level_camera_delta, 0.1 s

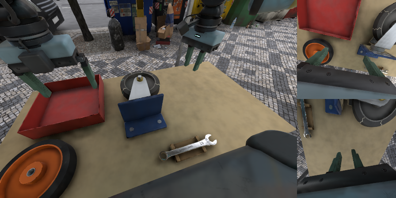R 168 219 365, 0 100 0, -61 0 79, 32. L -215 196 211, 0 100 0, 96 0 29, 110. Base. Camera 425, 0 76 65, 100 0 0

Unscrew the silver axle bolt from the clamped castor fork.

R492520532500518500500 L500500500
